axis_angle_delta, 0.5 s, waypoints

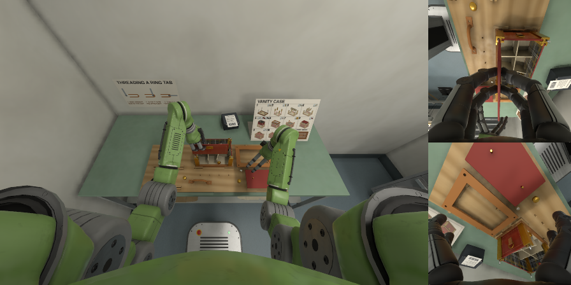R 477 -258 164, 12 13 -98, -70 71 0, 126, tips 19 -93 133, 18 93 134, -18 93 134, -18 -92 134. L 504 68 248, 1 -25 -97, 100 0 1, 0, tips 19 6 146, 18 -8 146, -18 -8 145, -18 6 145. Base. Head 0 56. Camera 104 -2 877, 56 0 -83, 0 -100 0

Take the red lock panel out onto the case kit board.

right position: 0.1 0.1 0.0; thumb: 0.0 -0.1 -0.1; index: 0.0 0.0 0.0; middle: 0.0 0.1 -0.1; ring: 0.0 -0.1 -0.1
left position: 4.1 19.6 -2.4; rotation: 0.62 0.27 -0.74 0.7; thumb: 0.0 -2.7 -1.7; index: 0.0 3.7 -2.5; middle: 0.0 3.6 -2.4; ring: 0.0 -3.4 -2.4
base: 0.0 0.0 0.0
head: 0.2 0.0
